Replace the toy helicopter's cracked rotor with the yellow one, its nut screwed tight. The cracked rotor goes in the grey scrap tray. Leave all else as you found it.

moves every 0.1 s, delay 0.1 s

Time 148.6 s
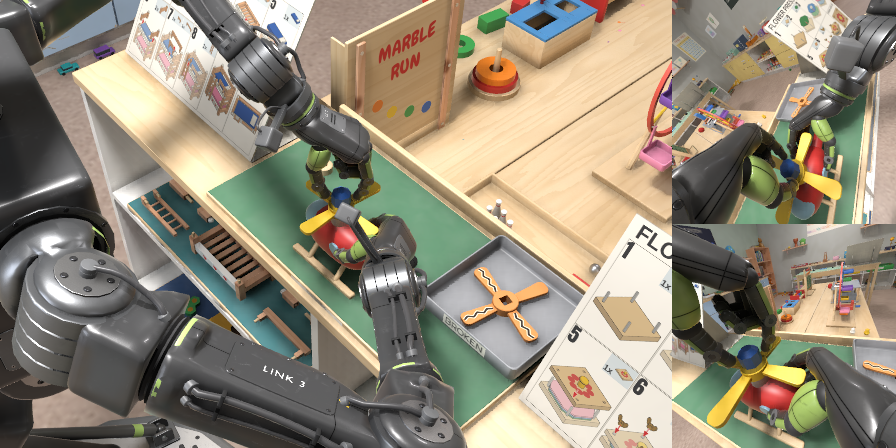C547 R507729455448568552570500571044t516518624i521577626m505576626r488571622l472588610e515672342 L502707462500600499401500486019t515477624i515430626m507456574r490460566l478461559e437648521

L499501500501446501500
L498500500501445501500
L497500500500445501500e533497461
Re499503500 L497500501501456501500e525482467
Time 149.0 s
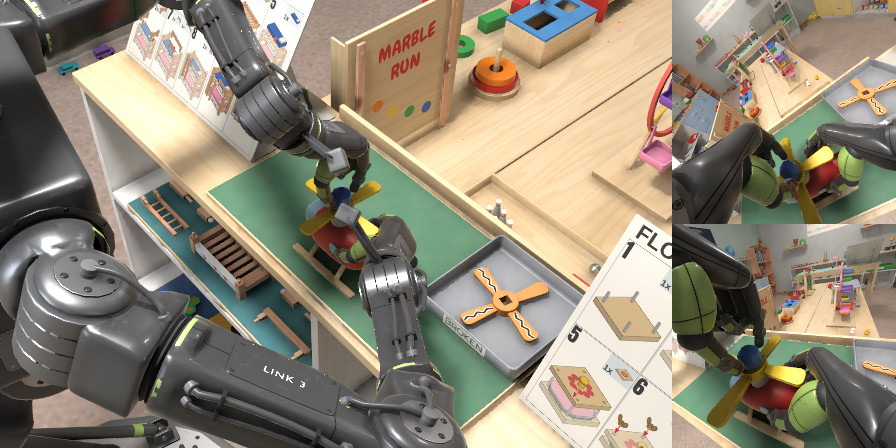C547 R507729455448568552570500571044t516518624i521577626m505576626r488571622l472588610e515672342 L502708462501600499441500419019t515477624i515430626m507456574r490460566l478461560e451650506

L498498501501477501500
hold
L499499501500499501500
L499500500
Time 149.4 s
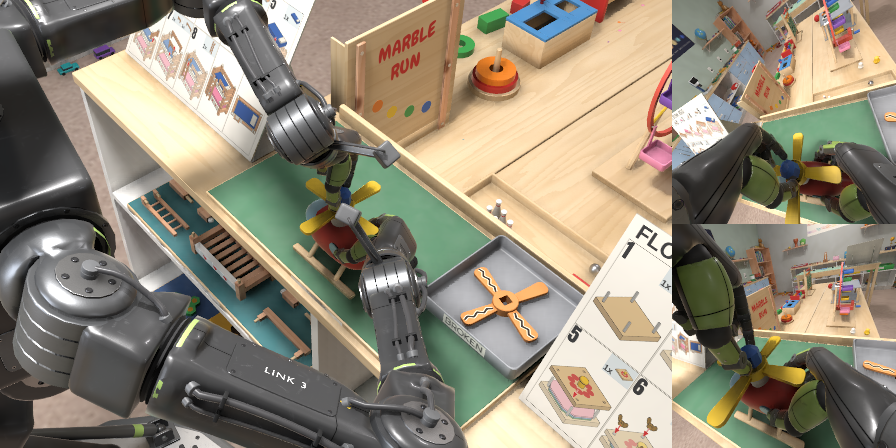C547 R507729455448568552570500571044t516518624i521577626m505576626r488571622l472588610e515672342 L502707463501600500468500405019t515477624i515430626m507456574r490460566l478461560e454647502

hold
Lt500495500i500506500
Le501493498
Lt500495500i500506500
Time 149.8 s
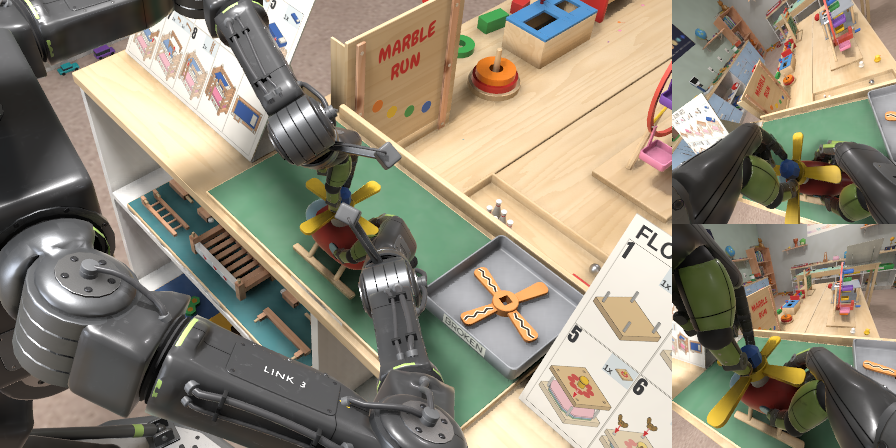C547 R507729455448568552570500571044t516518624i521577626m505576626r488571622l472588610e515672342 L502708462500600500468500405015t515475624i515432626m507456574r490460566l478461560e455646501

Lt500499500i500502500e500489499
Lt501493498i501508498m500500499r500500499l501500499
L499499501500502500500t501486496i502515495m500500497r500500497l501500497
L499499501500506500500t502481494i503519493
